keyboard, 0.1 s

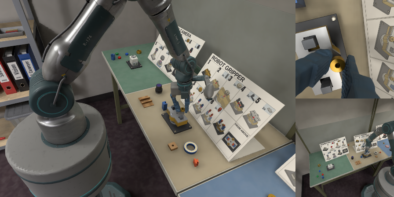R 177 631 690, 13 99 -1, 98 -13 -12, 21. Base. Camera 706, 0 63 77, 100 0 0

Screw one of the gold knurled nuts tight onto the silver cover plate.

> s1 e7 x5
